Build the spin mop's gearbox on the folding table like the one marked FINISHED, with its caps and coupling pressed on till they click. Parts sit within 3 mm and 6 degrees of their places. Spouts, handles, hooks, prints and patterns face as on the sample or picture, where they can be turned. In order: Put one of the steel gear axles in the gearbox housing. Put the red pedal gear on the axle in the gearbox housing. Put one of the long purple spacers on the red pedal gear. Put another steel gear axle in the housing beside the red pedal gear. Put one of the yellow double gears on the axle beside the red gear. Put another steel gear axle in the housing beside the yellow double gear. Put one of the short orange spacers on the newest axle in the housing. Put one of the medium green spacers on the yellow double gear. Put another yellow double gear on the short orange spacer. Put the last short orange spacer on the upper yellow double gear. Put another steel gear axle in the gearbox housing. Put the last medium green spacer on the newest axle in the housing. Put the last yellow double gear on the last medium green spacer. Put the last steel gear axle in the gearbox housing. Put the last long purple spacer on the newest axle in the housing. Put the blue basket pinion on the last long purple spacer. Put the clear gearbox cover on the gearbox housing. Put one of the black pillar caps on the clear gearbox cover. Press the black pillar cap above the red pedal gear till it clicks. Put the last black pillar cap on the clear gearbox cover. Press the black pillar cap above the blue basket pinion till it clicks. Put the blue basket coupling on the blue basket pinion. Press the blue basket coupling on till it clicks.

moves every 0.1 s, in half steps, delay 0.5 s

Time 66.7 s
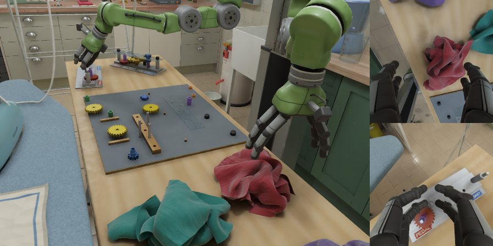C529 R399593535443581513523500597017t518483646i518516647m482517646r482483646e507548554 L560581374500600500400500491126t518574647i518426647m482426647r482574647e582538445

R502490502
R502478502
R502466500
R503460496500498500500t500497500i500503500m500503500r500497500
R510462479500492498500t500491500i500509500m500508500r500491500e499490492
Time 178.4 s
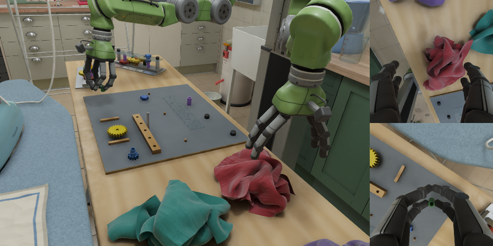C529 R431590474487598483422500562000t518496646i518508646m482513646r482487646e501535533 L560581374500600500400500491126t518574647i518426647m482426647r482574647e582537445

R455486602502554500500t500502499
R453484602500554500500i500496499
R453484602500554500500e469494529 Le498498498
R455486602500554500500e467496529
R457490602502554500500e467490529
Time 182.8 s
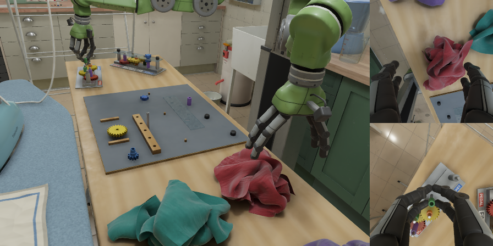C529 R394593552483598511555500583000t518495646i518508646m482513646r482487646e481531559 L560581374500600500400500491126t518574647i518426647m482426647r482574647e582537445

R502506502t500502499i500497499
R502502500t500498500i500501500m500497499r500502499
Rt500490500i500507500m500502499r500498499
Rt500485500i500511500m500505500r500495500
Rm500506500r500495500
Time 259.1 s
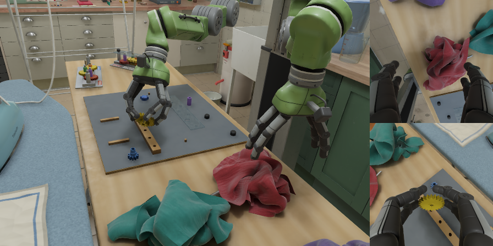C529 R479585409485581444404500526009t518485643i518510642m482533647r482467646e524541513 L560581373500600500400500491126t518574647i518426647m482426647r482574647e582537445

R466502571515516494500
R460504583519520493500e485498520
R457506590522520491500e481498515
R454508596522522489500e476492520
R451508599522522488500
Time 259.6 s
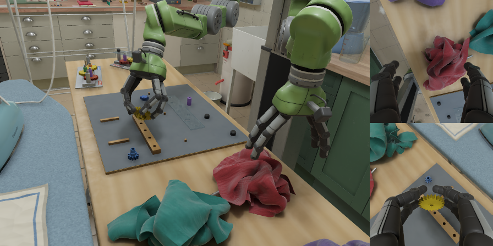C529 R475584418483586451405500532009t518485643i518510642m482533647r482467646e522541516 L560581374500600500400500491126t518574647i518426647m482426647r482574647e582537445

R453512602522522488500
R453514602520522487500
R451514599520522487500
R451516597521522485500
R454516594519520485500
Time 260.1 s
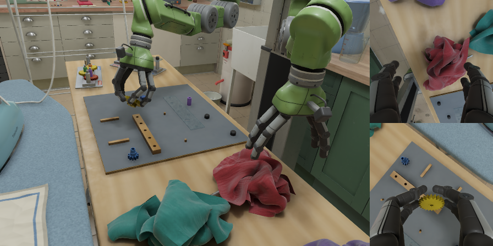C529 R462586442483594471414500550009t518485643i518510642m482533647r482467646e518540522 L560581373500600500400500491126t518574647i518426647m482426647r482574647e582537445

R460520585516518487500
R465522575514516488500e467500513
R473526564512514490500e472514510 Le498502498
R480530549507510493500
R487530530505506497500
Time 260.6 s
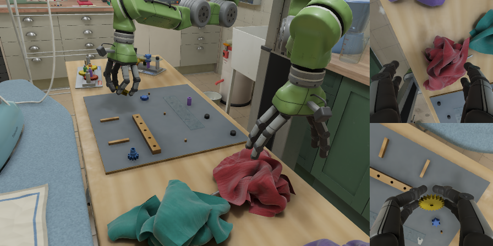C529 R450591468492599491425500566009t518485643i518510642m482533647r482467646e510536528 L560581374500600500400500491126t518574647i518426647m482426647r482574647e582537445

R493530515
R499524508
R501516504500500500500
R502506502
hold
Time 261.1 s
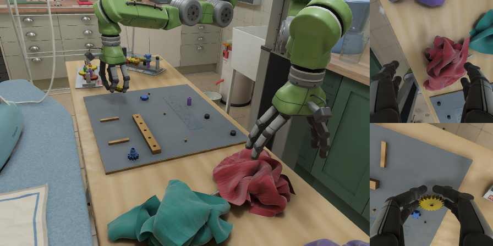C529 R443598482500600499433500574009t518485643i518510642m482533647r482467646e504538531 L560581374500600500400500491126t518574647i518426647m482426647r482574647e582537445

hold
hold
hold
hold
hold
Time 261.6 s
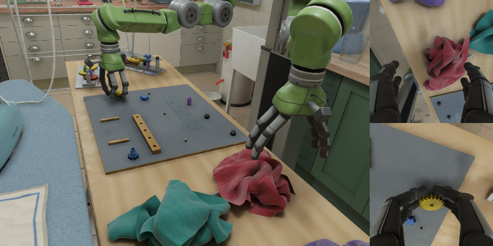C529 R443602483500600500433500574009t518485643i518510642m482533647r482467646e503539531 L560581374500600500400500491126t518574647i518426647m482426647r482574647e582537445

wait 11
R502502502
R502506502
R502508502t500497501i500504501m500483496r500517496
Rt500491503i500513504m500490499r500510499
R498502500t500487504i500518505m500495500r500505500
R496502499m500496500r500504500
R496504497m500494500r500506500
R496506497t500496500i500506500m500495499r500505499
Rt500492499i500509500m500501499r500499499
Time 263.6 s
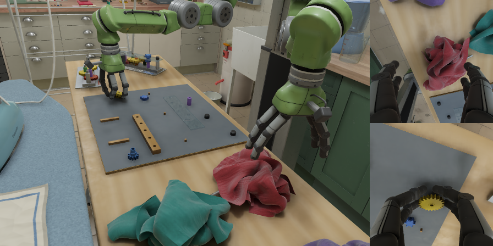C529 R443604483500600500433500574013t518483644i518512642m482533647r482467646e503540531 L560581373500600500400500491126t518574647i518426647m482426647r482574647e582537445

Rt500487500i500514500m500508499r500492499
Rt500486500i500515500m500513499r500487499
Rt500490500
Rm500506500r500494500
hold
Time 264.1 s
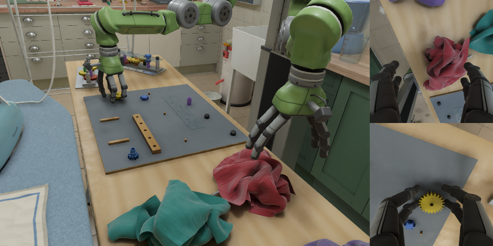C529 R441605482500600500433500574047t518468647i518531647m482534647r482466647e502539530 L560581373500600500400500491126t518574647i518426647m482426647r482574647e582537445

hold
hold
hold
R501498504498500502500i500499500m500499500r500501500
R501496504495500505500t500505500i500493500m500493500r500507500
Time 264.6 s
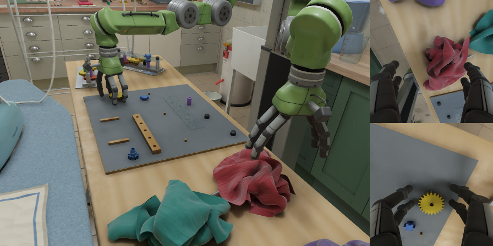C529 R441605482500600500433500574076t518454647i518546647m482547646r482453646e502540530 L560581373500600500400500491126t518574647i518426647m482426647r482574647e582537445

R503494505490500511500t500502500i500498500m500497500r500503500
R505488505488500514500t500503500i500496500m500496500r500504500
R505480505483500519500t500509499i500488499m500488499r500512499
R505472507478500523500t500501500i500499500m500499500r500501500
R507468507478500525500i500503500
R507468507478500523500
R505474505480500521500m500503500
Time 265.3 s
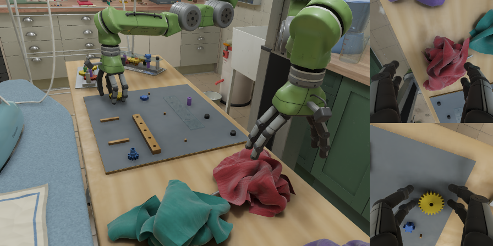C529 R442604482493600494433500574069t518457647i518542647m482543646r482457646e506544534 L560581373500600500400500491126t518574647i518426647m482426647r482574647e582537445

R505482505483500517500
R503490505488500514500r500499500
R501494504490500512500
R501498504492500509500
hold
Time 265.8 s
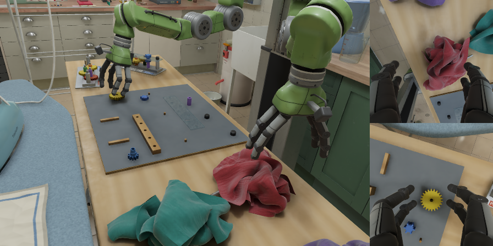C529 R442596482472592474433500574067t518458647i518542647m482541646r482459646e519554544 L560581374500600500400500491126t518574647i518426647m482426647r482574647e582537445

R502498502498502502500
R502500502
hold
hold
R502506502
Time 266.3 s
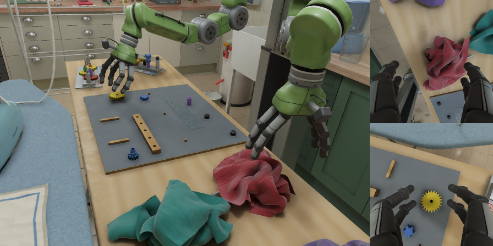C529 R442595483465588468433500574068t518458647i518542647m482542646r482458646e524558549 L560581374500600500400500491126t518574647i518426647m482426647r482574647e582537445

R502514502
R502520502500498500500
R502524502
R502524502
R502520502
R502514502
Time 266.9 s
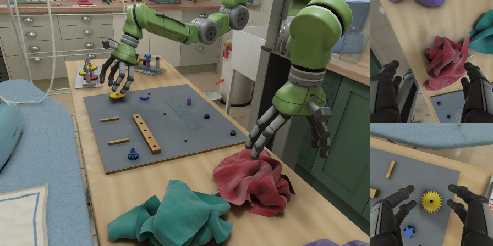C529 R442596483464588468434500575068t518458647i518542647m482542646r482458646e524559549 L560581374500600500400500491126t518574647i518426647m482426647r482574647e582537445

R502508502
hold
hold
Rt500503500i500497500m500497500r500503500
Rt500508500i500492500m500492500r500508500
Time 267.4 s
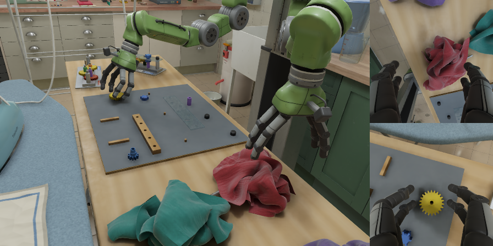C529 R443602483465588468433500574068t518458647i518542647m482542646r482458646e525561549 L560581374500600500400500491126t518574647i518426647m482426647r482574647e582537445

Rt500512500i500488500m500488500r500512500
Rt500502500i500497500m500497500r500504500
Rt500506499i500490499m500490499r500510499
Rt500509497i500485496m500483496r500517496
Rt500513497i500481495m500479495r500521495
hold
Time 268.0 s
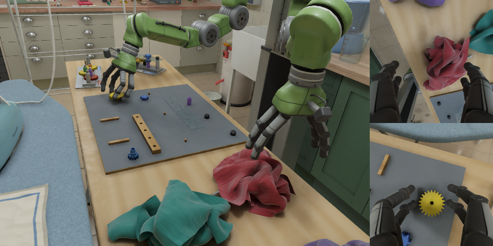C529 R443602483465588468433500574054t518466647i518535647m482535646r482465646e525561549 L560581374500600500400500491126t518574647i518426647m482426647r482574647e582537445

Ri500494498
Rt500493503i500513505m500495501r500504501
Ri500514505m500494501r500505501
Rm500493500r500506500
Rm500492499r500508499
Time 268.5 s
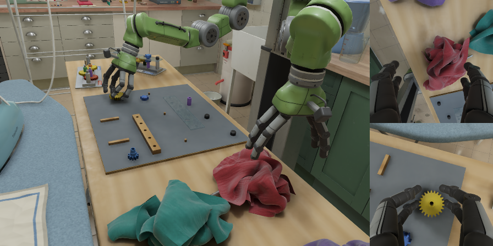C529 R443602483465588468433500574025t518477644i518518643m482533646r482467646e525561549 L560581374500600500400500491126t518574647i518426647m482426647r482574647e582537445

Rt500499500m500491499r500509499
Rm500490499r500510499
R500502502m500489498r500511498
Rm500488498r500512498
hold
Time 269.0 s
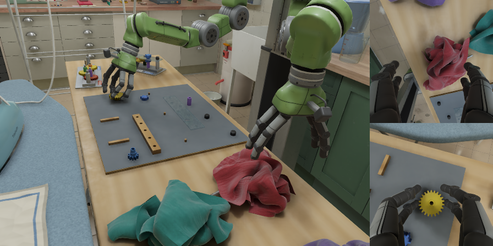C529 R443602483464588468433500574040t518472647i518528647m482534648r482466647e525561549 L560581374500600500400500491126t518574647i518426647m482426647r482574647e582537445

Rm500487497r500513497
Rm500486497r500514497
Rr500515497
R501498504m500485497
R501490504m500484496r500516497
R499478506500502500500r500517496e496502497 Le498498498
R492466511500504500500m500483496r500518496
R484462524498508500500m500482496
R473462540500512500500r500519496
R462464557500518500500m500481495r500520495
R452466569500524500500m500480495r500521495
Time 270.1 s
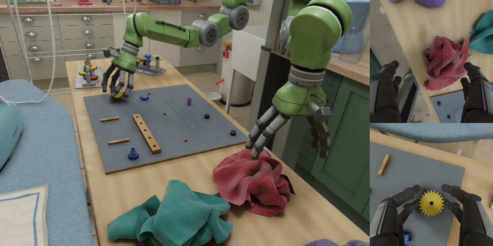C529 R442601483465588468433500574041t518471647i518528647m482533647r482467647e525561549 L560581374500600500400500491126t518574647i518426647m482426647r482574647e582537445

R446470580500526500500
R441470587500528502500m500479495r500522495
R439472589500530502500m500478494r500523494
R436474591500532500500r500524494
R436476591502532500500m500477494
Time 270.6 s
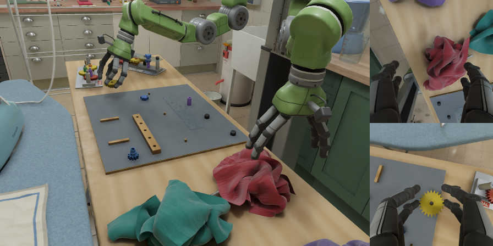C529 R434592494461588473443500582041t518471647i518528647m482533647r482467647e521558551 L560581374500600500400500491126t518574647i518426647m482426647r482574647e582537445

R436478593502532500500r500525493
R438480593500530500500m500476493
R438484593500530500500m500475493r500526493
R443488588502528502500r500527492
R448490579502526502500m500474493
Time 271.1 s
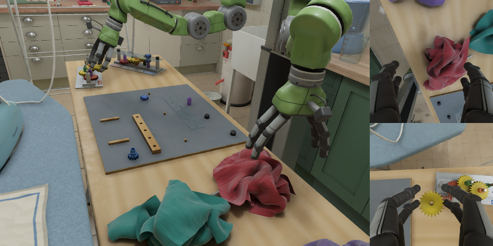C529 R416584519454588486470500595041t518471647i518528647m482533647r482467647e514553555 L560581374500600500400500491126t518574647i518426647m482426647r482574647e582537445

R454496569500524502500m500473492r500528492
R460502560500522500500
R470512546500516500500m500472492r500529491
R481520529502510502500
R493522517m500471491r500530491
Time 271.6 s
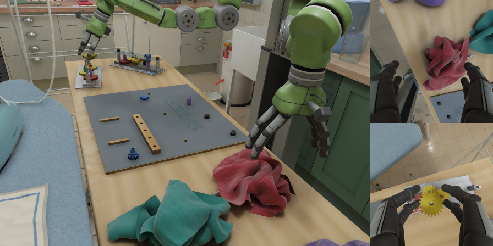C529 R402582540453588496493500600041t518471647i518528647m482533647r482467647e504548559 L560581374500600500400500491126t518574647i518426647m482426647r482574647e582537445

R499516508r500531490
R502510502m500470491
R502504500500500500500m500469490
Rr500532490
Rm500468490r500533489
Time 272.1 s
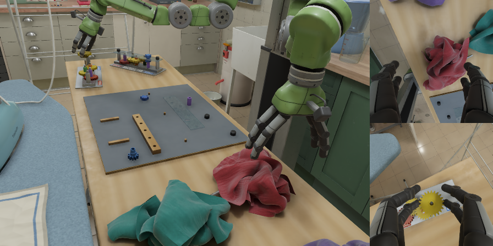C529 R394585550452588503505500600041t518471647i518528647m482533647r482468647e499546562 L560581374500600500400500491126t518574647i518426647m482426647r482574647e582537445

Rm500468489
Rm500467489
Rr500534488
R504496501m500466489
Rm500466488r500535488
Rm500465488
Rr500536487
Rm500464487
Rm500463487
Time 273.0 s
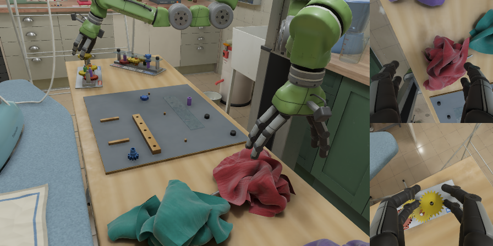C529 R394587550452588503505500600041t518471647i518528647m482533647r482468647e499547562 L560581374500600500400500491126t518574647i518426647m482426647r482574647e582537445

R500502502r500537486
R500504502m500462486
R502504502r500538486
R502504502r500538485
R502506502m500461485r500539485
R502506500
R502504500m500460485
Rm500460484r500539484
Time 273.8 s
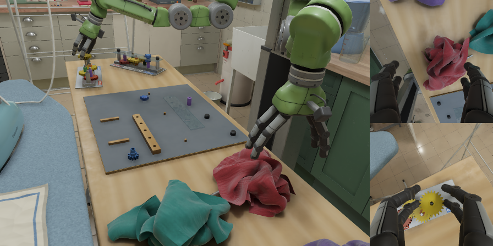C529 R394587550452588503505500600041t518471647i518528647m482532647r482468647e499547562 L560581374500600500400500491126t518574647i518426647m482426647r482574647e582537445

hold
hold
R502504502
R502510502
R502514502
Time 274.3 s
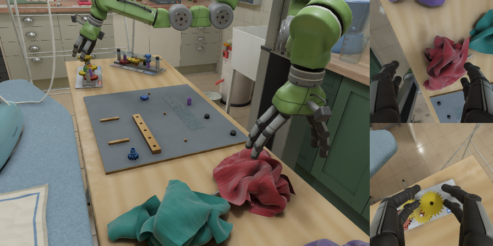C529 R394589550452588503505500600041t518471647i518528647m482532647r482468647e499548562 L560581374500600500400500491126t518574647i518426647m482426647r482574647e582537445

R502516502
R502512502
R502508502498504500500
R504504503500516500500
R504502503500530500500e492502487 Le498498498
R502500502500538500500
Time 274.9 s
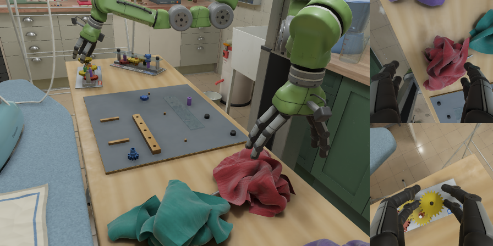C529 R394592550452588503505500600041t518471647i518528647m482532647r482468647e499549562 L560581374500600500400500491126t518574647i518426647m482426647r482574647e582537445

R502500502500540502500
R504502503500538500500
R503502505500536500500
R502502502500524500500
R502504502
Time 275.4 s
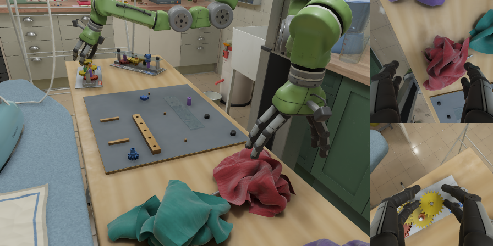C529 R394593551454588511523500597041t518471647i518528647m482532647r482468647e498549560 L560581374500600500400500491126t518574647i518426647m482426647r482574647e582537445

R502504502
hold
hold
hold
hold
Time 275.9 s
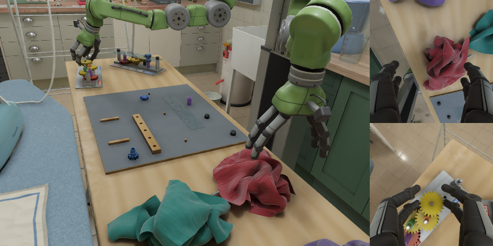C529 R394594551458588522546500589041t518471647i518528647m482532647r482468647e496546557 L560581374500600500400500491126t518574647i518426647m482426647r482574647e582537445

R502500502t500497500i500504500m500463486r500537486
Rt500491500i500509500m500469488r500531488
Rt500486500i500514500m500475491r500525491
Rm500477492r500523492
Rm500478493r500521493
Rm500480494r500519494
Rm500482495r500517495
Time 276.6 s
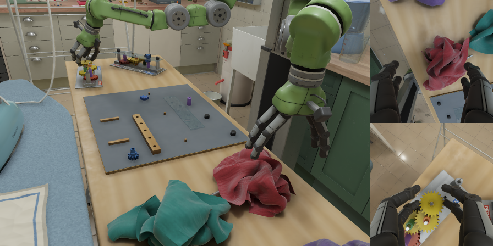C529 R394595552458588522546500589045t518469647i518530647m482532647r482468647e496547557 L560581374500600500400500491126t518574647i518426647m482426647r482574647e582537445

Rm500484496r500516496
Rm500486496r500514497
Rm500488497r500512497
Rm500490498r500510498
Rm500492498r500509498
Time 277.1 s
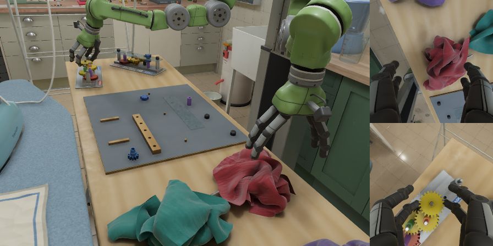C529 R394595552458588522546500589070t518457647i518543647m482533646r482467646e496547557 L560581374500600500400500491126t518574647i518426647m482426647r482574647e582537445

Rm500494499r500507499
Rm500495499r500505499
Rm500497500r500503500
Rm500499500r500501500
Rm500501500r500499500
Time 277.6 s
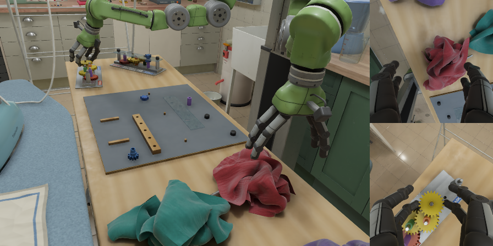C529 R394595552458588522546500589070t518457647i518543647m482533645r482466645e496547557 L560581374500600500400500491126t518574647i518426647m482426647r482574647e582537445

Rm500502501r500498501
Rm500503501r500497501
Rm500505501r500495501
Rm500506500r500494500
Rm500506500r500494500
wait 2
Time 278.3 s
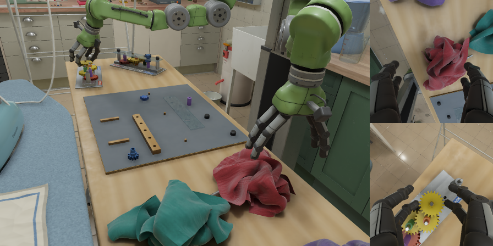C529 R394595552458588522546500589070t518457647i518543647m482536646r482464646e496547557 L560581374500600500400500491126t518574647i518426647m482426647r482574647e582537445

hold
Re498496500 L496496501498504500500t500497500i500503500m500503500r500497500e496510497
Re498494500 L488494500494510499500t500495500i500505500m500505500r500495500e494516501
L474496496488518500500t500495500i500505500m500505500r500495500
L464498494484524501500t500496500i500504500m500504500r500496500
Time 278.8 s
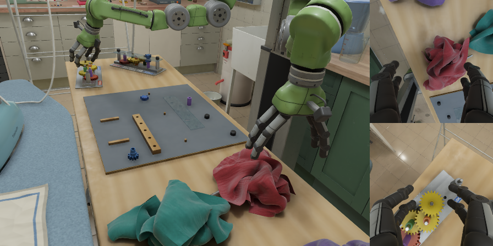C529 R394595552458588522546500589070t518457647i518543647m482543647r482457647e496547557 L560581374500600500400500491126t518574647i518426647m482426647r482574647e582537445

L452502494477534502500t500497500i500505500m500505500r500495500
L442504492473542504500t500497500
L435508491468548507500t500497500i500504500m500504500r500496500
L429508490466552511500t500497500i500504500m500504500r500496500
L429512490467554513500t500497500i500504500m500504500r500496500
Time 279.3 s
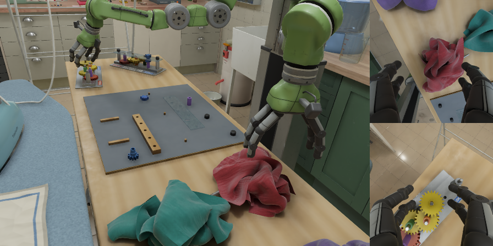C529 R394595552458588522546500589070t518457647i518543647m482543647r482457647e496546557 L554581372499600491400500505119t518567647i518433647m482433647r482567647e581540446

L433514489469552517500t500497500i500504500m500504500r500496500
L441518490473548518500t500497500i500504500m500504500r500496500
L449522491477542518500t500497500i500504500m500504500r500496500
L457526493481536517500t500497500i500504500m500504500r500496500
L464534494485530516500t500497500i500504500m500504500r500496500
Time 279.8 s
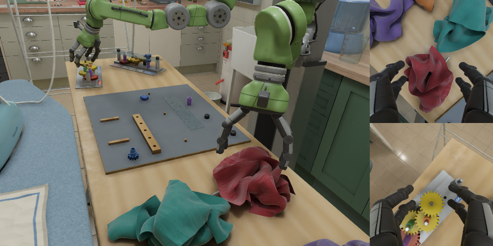C529 R394595552458588522546500589070t518457647i518543647m482543647r482457647e496546557 L537583369485594469410500544108t518563647i518439647m482439647r482561647e579550453

L478536496490520511500t500497500i500504500m500504500r500496500
L490534498495510507500t500496500i500504500m500504500r500496500
L500526500t500496500i500504500m500504500r500496500
L502516500t500496500i500505500m500505500r500495500
L502506500t500497500i500505500m500505500r500495500
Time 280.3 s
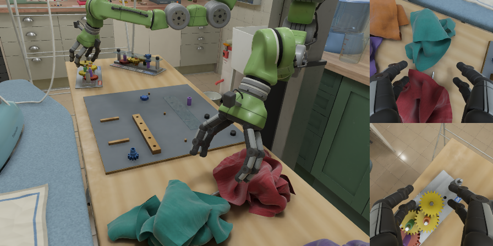C529 R394595552458588522546500589070t518457647i518543647m482543647r482457647e496546557 L522590366458583462433500574096t518557647i518445647m482445647r482555647e581559456

Lt500497500i500505500m500505500r500495500
Lt500497500i500505500m500505500r500495500
Lt500496500i500505500m500505500r500495500
Lt500496500i500505500m500505500r500495500
Lt500496500i500505500m500505500r500495500
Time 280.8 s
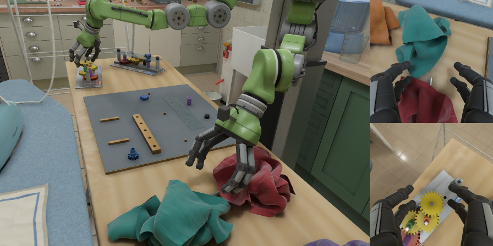C529 R394595552458588522546500589070t518457647i518543647m482543647r482457647e496546557 L521595366456581462435500576085t518552647i518451647m482451647r482549647e582565457

Lt500496500i500505500m500505500r500495500
Lt500496500i500505500m500505500r500495500
Lt500496500i500505500m500505500r500495500
Lt500495500i500505500m500505500r500495500
Lt500495500i500505500m500505500r500495500
